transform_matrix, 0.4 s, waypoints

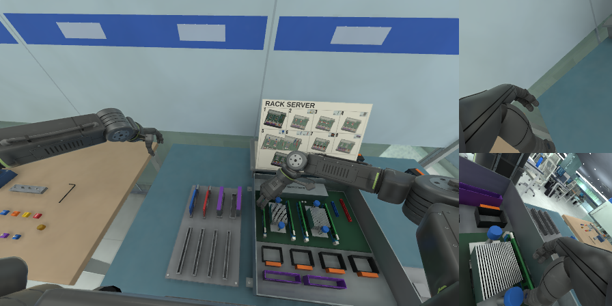R 425 -124 72, 0 0 -100, -55 84 0, 51, tips 8 12 104, 20 76 105, 6 76 105, -8 34 55, -18 33 50. L 546 332 216, 0 0 -100, -100 -1 0, 58, tips 13 -4 105, 20 -75 105, 6 -74 105, -8 -34 56, -18 -33 50. Base. Camera 134 9 637, 69 5 -72, 8 -100 0
right matrix: -0.838 -0.546 -0.002 0.425 -0.546 0.838 -0.002 -0.124 0.003 -0.001 -1.000 0.072; gripper: 0.051; thumb: 0.008 0.012 0.104; index: 0.020 0.076 0.105; middle: 0.006 0.076 0.105; ring: -0.008 0.034 0.055; little: -0.018 0.033 0.050
left matrix: 0.005 -1.000 0.004 0.546 -1.000 -0.005 -0.003 0.332 0.003 -0.004 -1.000 0.216; gripper: 0.058; thumb: 0.013 -0.004 0.105; index: 0.020 -0.075 0.105; middle: 0.006 -0.074 0.105; ring: -0.008 -0.034 0.056; little: -0.018 -0.033 0.050
base: 0.000 0.000 0.000

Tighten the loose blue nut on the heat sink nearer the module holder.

right matrix: -0.837 -0.547 -0.001 0.419 -0.547 0.837 -0.001 -0.138 0.001 0.000 -1.000 0.072; gripper: 0.065; thumb: 0.011 -0.002 0.104; little: -0.018 0.033 0.049
left matrix: 0.005 -1.000 0.004 0.546 -1.000 -0.005 -0.003 0.331 0.003 -0.004 -1.000 0.216
base: 0.000 0.000 -0.001
